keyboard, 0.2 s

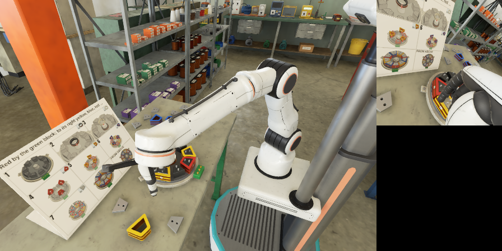R -122 553 457, 1 100 -1, -25 1 97, 46, tips 21 20 177, 21 112 178, 9 61 101, -14 57 88, -30 56 80. Base. Camera 660, 0 58 81, 100 0 0

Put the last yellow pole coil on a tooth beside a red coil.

> a13 f10 s49 i1 q14 middle 0 0 1 ring -1 2 4
